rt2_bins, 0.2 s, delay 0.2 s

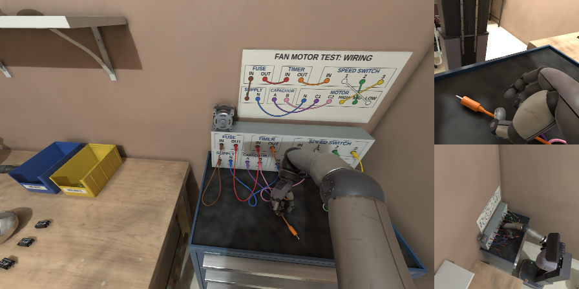R 455 -194 996, -49 -28 -82, -49 87 0, 8, tips 14 25 91, 15 54 91, 5 36 63, -9 34 55. Base. Head 6 38. Camera 138 7 1529, 78 8 -62, 10 -100 0

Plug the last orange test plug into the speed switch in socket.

0 119 123 123 128 128 129 230 128 128 128 128 128 128 128 128 128 128 128 128 128 128 128 128 128
